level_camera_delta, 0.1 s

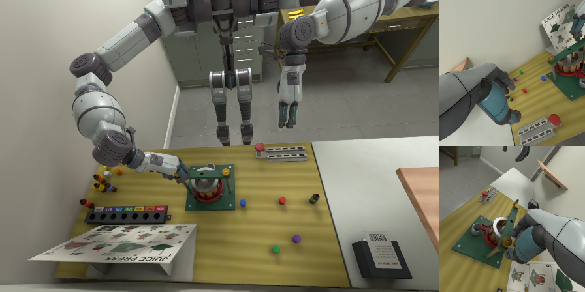R -254 667 323, 0 100 -2, 100 0 -9, 27, tips 22 39 153, 24 99 154, 7 73 155. L 161 552 486, 0 100 0, 3 0 100, 59, tips 21 -18 153, 34 -98 155, 9 -98 155. Base. Camera 899, -10 82 56, 99 13 0

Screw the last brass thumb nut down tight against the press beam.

R506498519503521500496t500504500i510504500m500494500 L501497507499500500501t500500500i500500500m500501500 B500500500
